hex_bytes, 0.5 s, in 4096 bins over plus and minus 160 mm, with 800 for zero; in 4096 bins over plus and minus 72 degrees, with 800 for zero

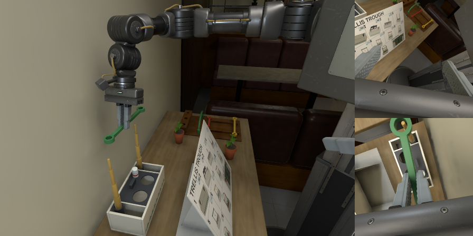R -172 334 554, -8 96 -26, -95 1 31, 11. L 306 178 280, -11 54 83, 92 -25 29, 110. Camera 695, 0 49 87, 100 0 0

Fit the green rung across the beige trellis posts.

8418359BF8257F877DFFF800800800800800800000
